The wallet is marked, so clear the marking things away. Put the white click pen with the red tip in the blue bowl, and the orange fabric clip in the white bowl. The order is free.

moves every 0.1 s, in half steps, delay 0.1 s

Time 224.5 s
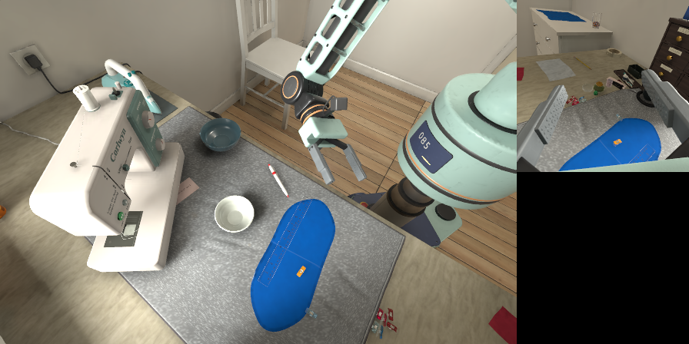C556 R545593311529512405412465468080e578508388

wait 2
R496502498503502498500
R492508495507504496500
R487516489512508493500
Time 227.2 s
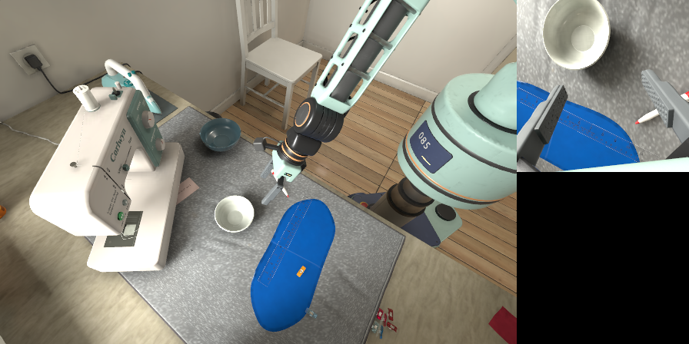C556 R507636332459590489505515599080e578505370

R516508572518586499500e492516486
R520502565516582500500e491516489
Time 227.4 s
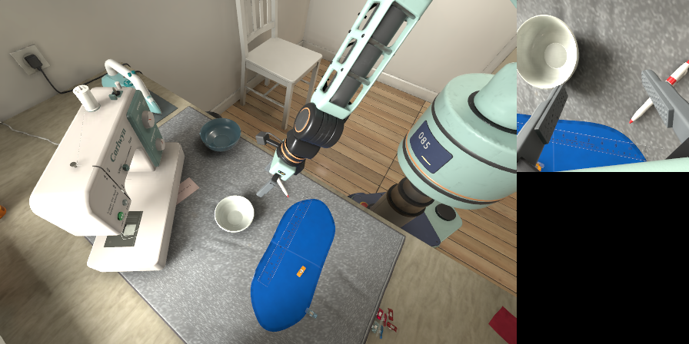C556 R508638339460591505532509594080e577506369

R527498556515574502500e491516489
R528494551516568504500e493514492
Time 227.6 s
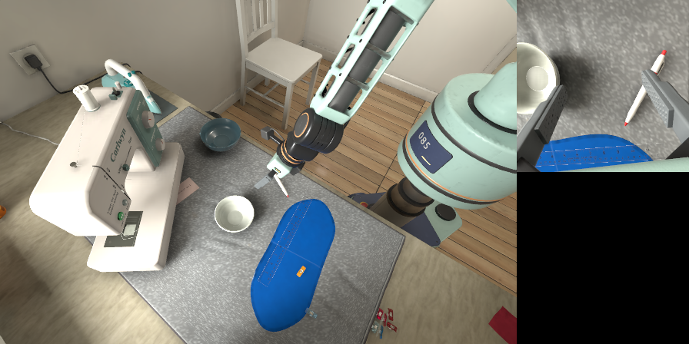C556 R509638345463591519554505584080e576507368

R528492546515560505500e493514492
R528490539515554505500e494512494
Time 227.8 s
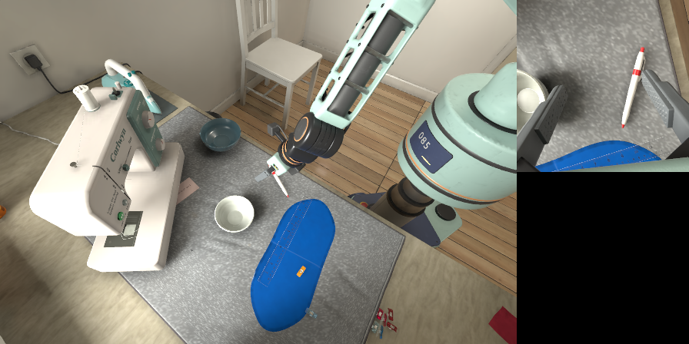C556 R511638349467590530571502571080e576509367

R527488530513546506500e494510494
R524488525512538504500e495508496
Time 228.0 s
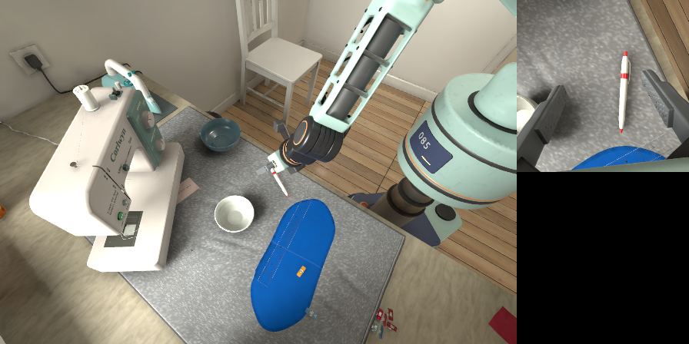C556 R514637353472588539581501558080e575510366

R519490519509528504500e497508495
R514494515507520503500e498506497
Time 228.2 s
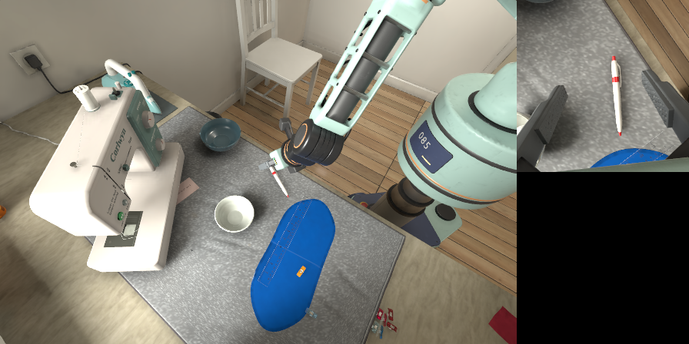C556 R516636355475586545588500548080e575510366

R510496508504512502500e499504498
R505498504503506501500
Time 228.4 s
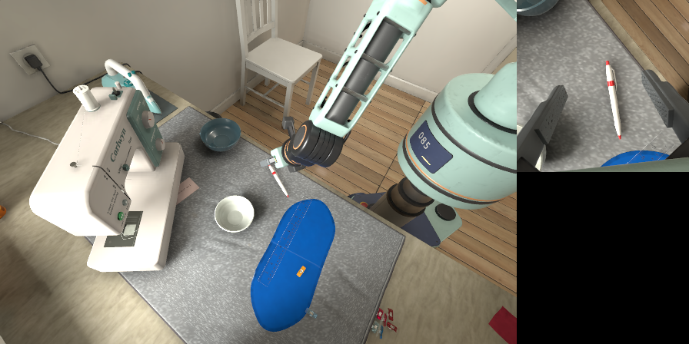C556 R517636357478584549591500541080e575511366

R503498501
hold
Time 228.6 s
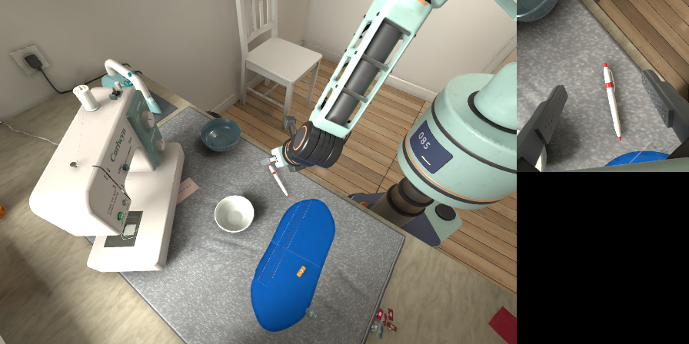C556 R517635357479584550592500539080e575511366

hold
R502498499
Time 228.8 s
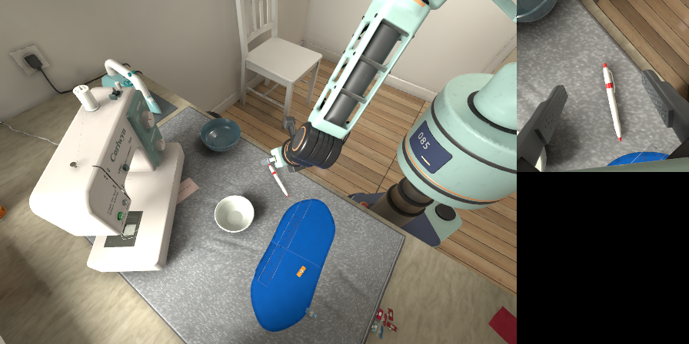C556 R518636357479584551592500539080e575511366

hold
R498500501
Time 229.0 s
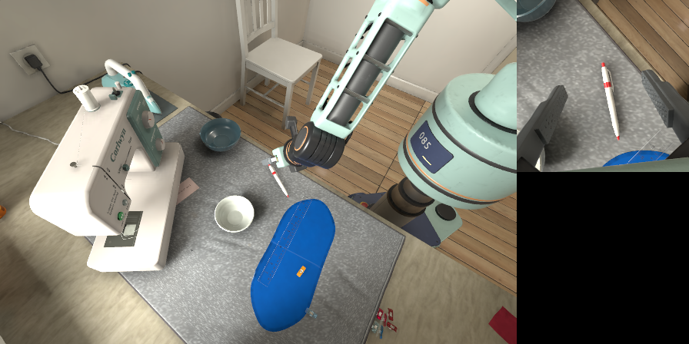C556 R518635357479584551592500539080e575511366

R500500500501500502488
R501510495508500505500
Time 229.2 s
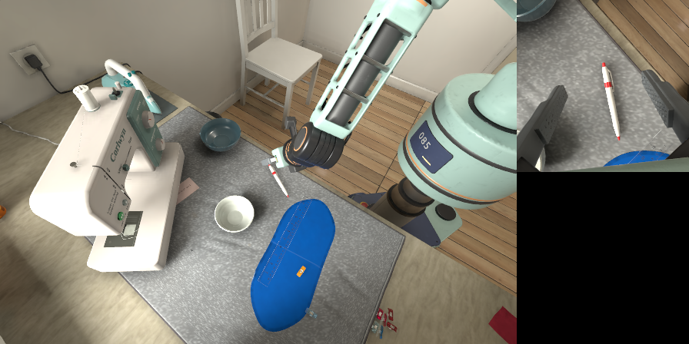C556 R518635357479584551592500539080e575511366

R507520484517500509469
R514534473528500511500
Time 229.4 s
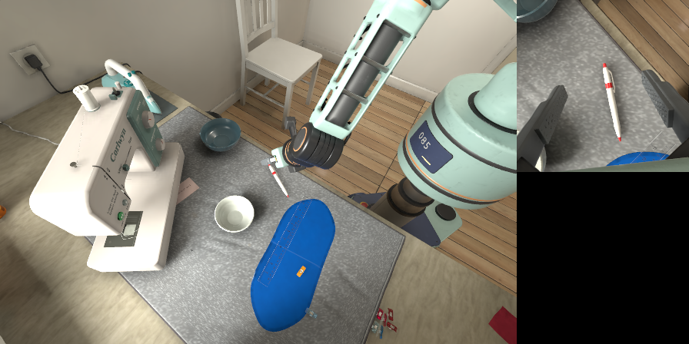C556 R518636357478583551592500539080e575512365

R514540466536500513460
R514538468533500513500
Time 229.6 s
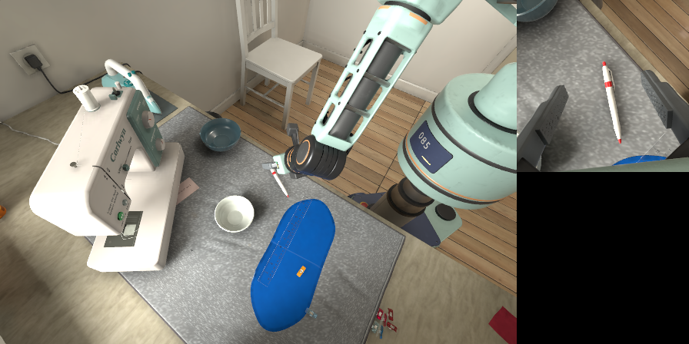C556 R518638355476578557592500539071e574515359

R510528473528500511500
R508514486
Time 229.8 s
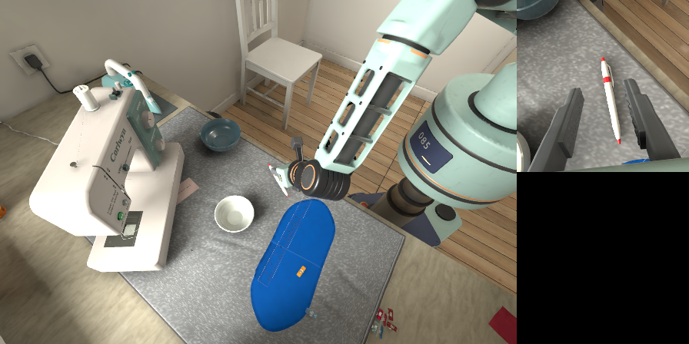C556 R520642352473571565592500539040e573521350

R504506495
hold
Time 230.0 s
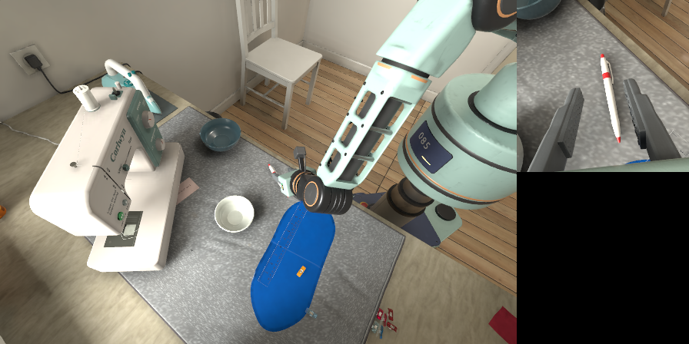C556 R521644350471566569592500539040e573525346

hold
R498522508500498500484
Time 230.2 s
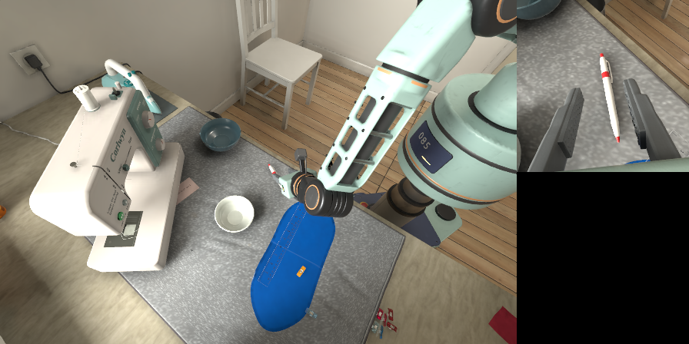C556 R521644350471565570592500539040e573525345

R496544516500496500500
R494568525500494500500
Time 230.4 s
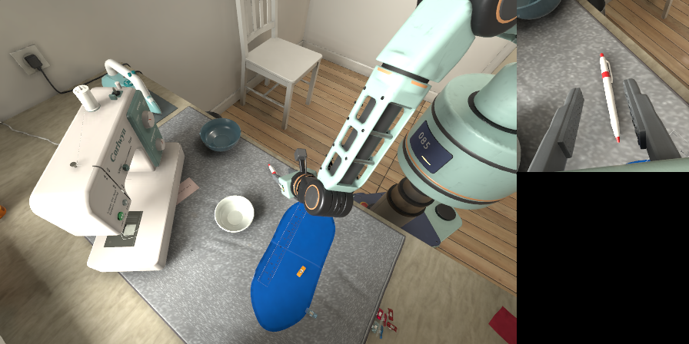C556 R521645350471565570592500539040e573525345

R492576526500494500500
R494568520
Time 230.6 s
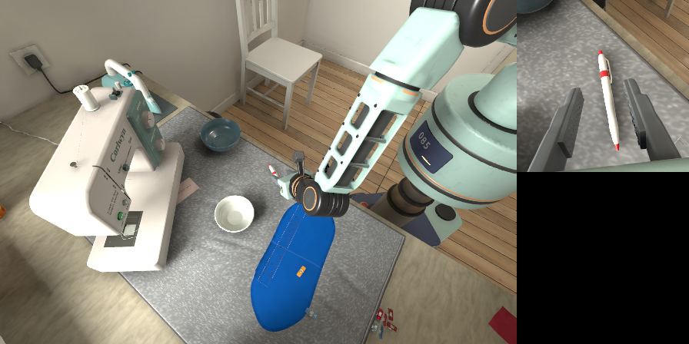C556 R520650352470565569592500540040e571529345

R495550515
R497528507
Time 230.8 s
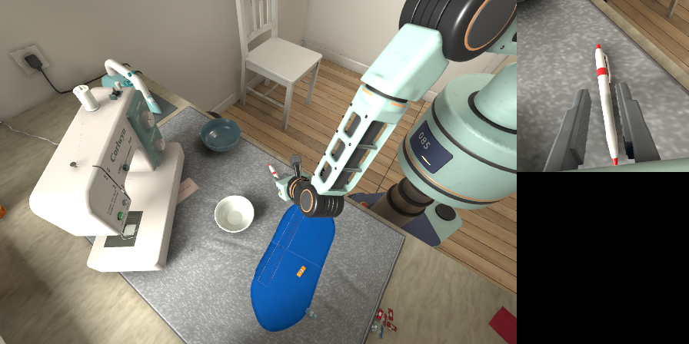C556 R519657354469565569591499542024e570535345

hold
hold
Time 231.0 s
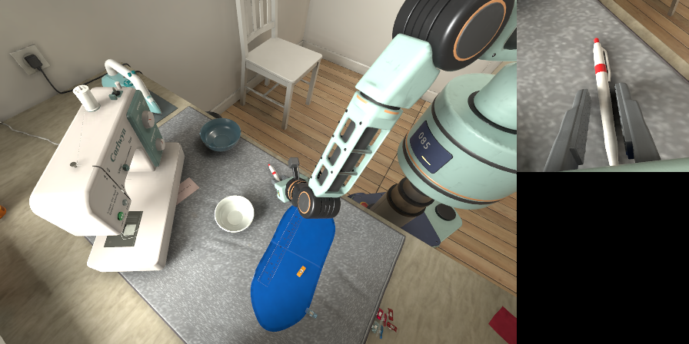C556 R519660355469565569591500542024e569537345

R500498500500500500484
hold
hold
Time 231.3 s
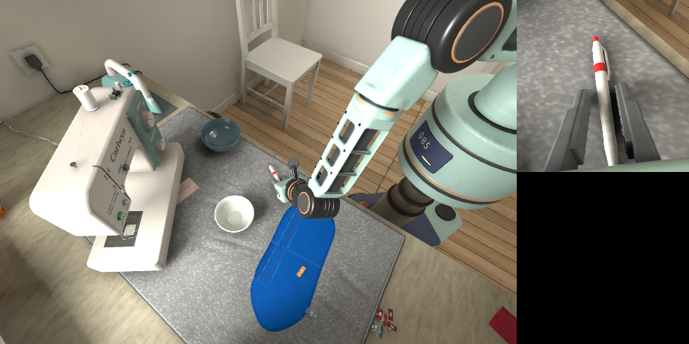C556 R519660355469565569591500542024e569538345

hold
hold
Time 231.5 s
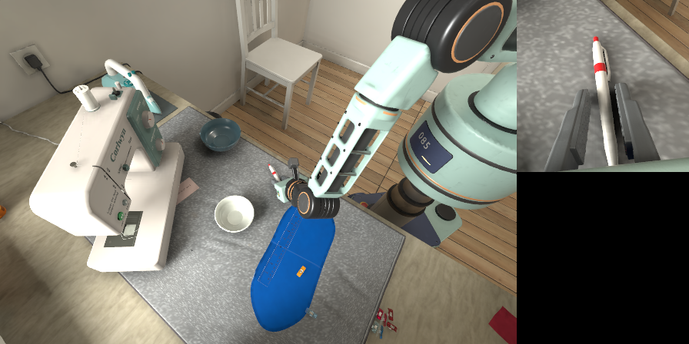C556 R519660355469565569591500542018e569538345

hold
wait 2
R494478506500496500500
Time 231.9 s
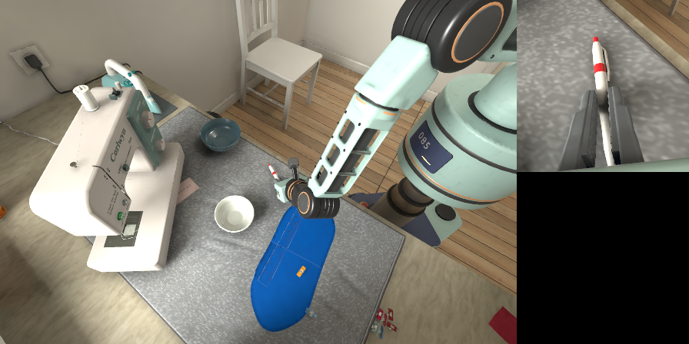C556 R519660355469565569591500542010e569538345

R485456514500492500500
R469428526498486501500
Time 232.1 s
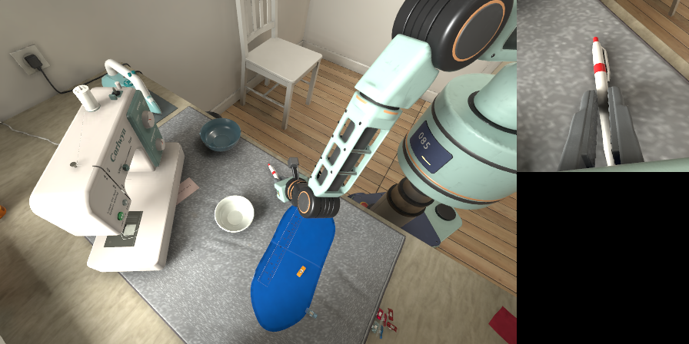C556 R518659356468565569590500543010e569537345

R457416537497482499500
R438418552495474499500
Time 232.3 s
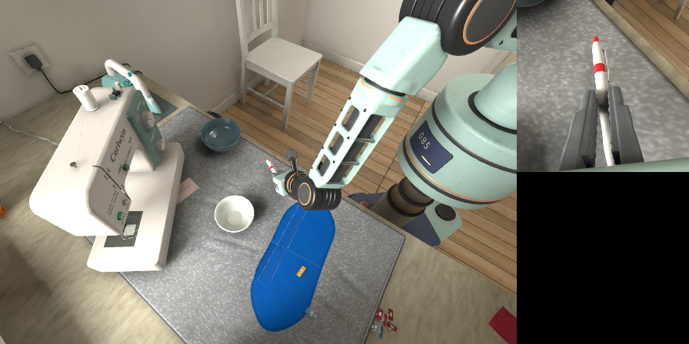C556 R516653358465566567589500547010e570532347

R423434563492468495500
R412458574491464493500
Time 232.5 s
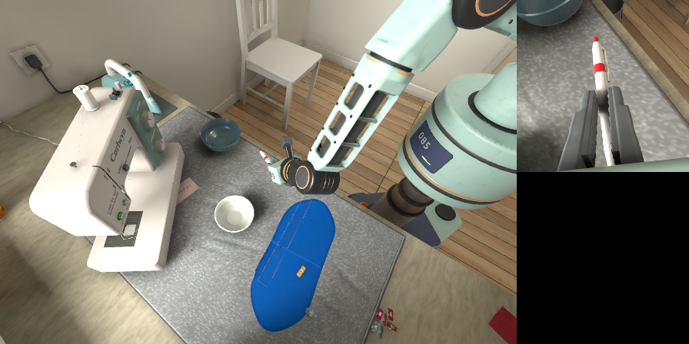C556 R510646362460567563585500553010e571525351

R406478580489462490500e497476593
R404490581489460490500
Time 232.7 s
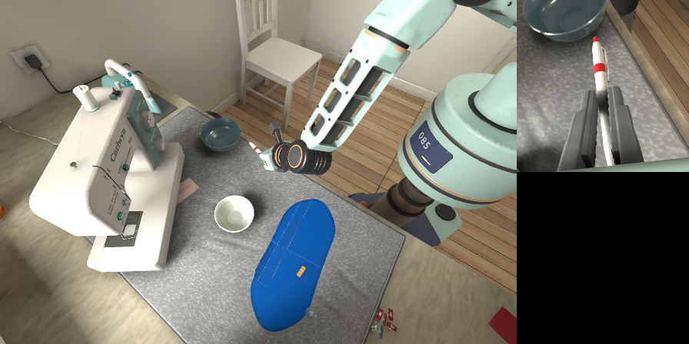C556 R502642368455569557579500562010e572520357

R404494581489460490500
R408494579489460490500
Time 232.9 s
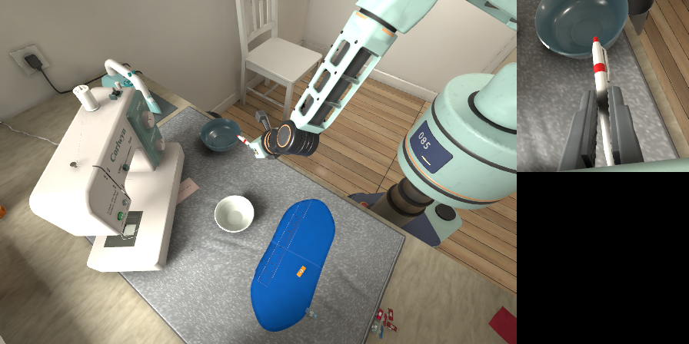C556 R494642375452573549571499571010e571519365

R413494573489462490500
R428496562492468491500
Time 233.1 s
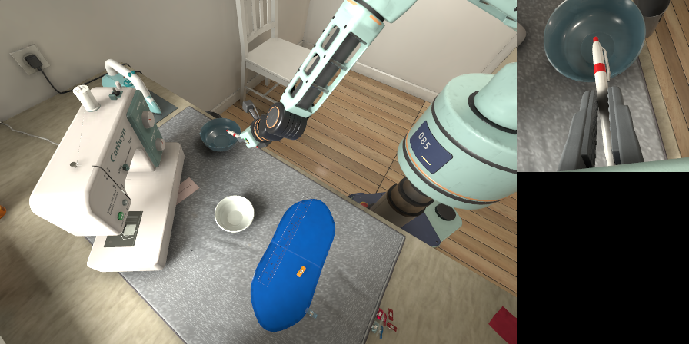C556 R486641382449575541562499578010e571520372

R447496544494476494500
R470498523
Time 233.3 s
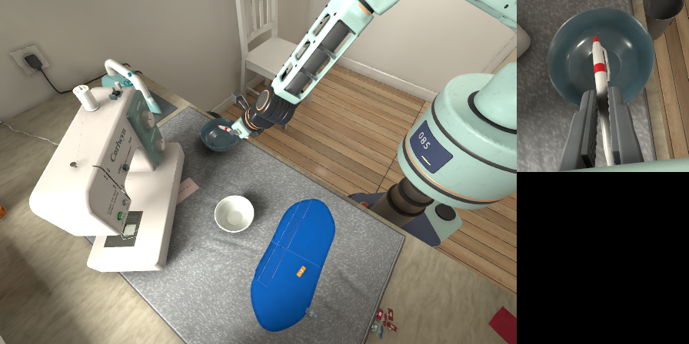C556 R480641387448578535555499584010e570521379

hold
hold
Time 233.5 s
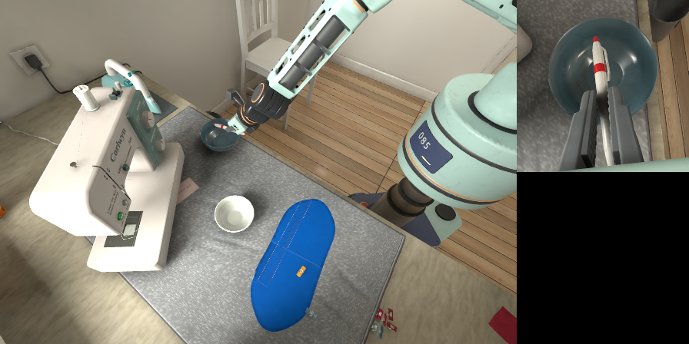C556 R477641389447579532551500586010e570522382

hold
hold
R496510505496500493500
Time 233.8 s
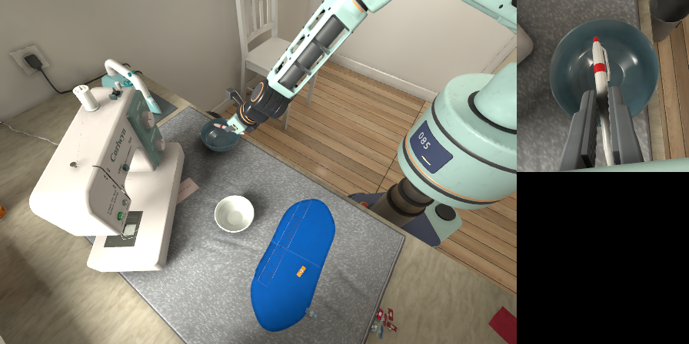C556 R477641389447579532551500586010e570522382

R491524505492500486500
R486540508488500479500
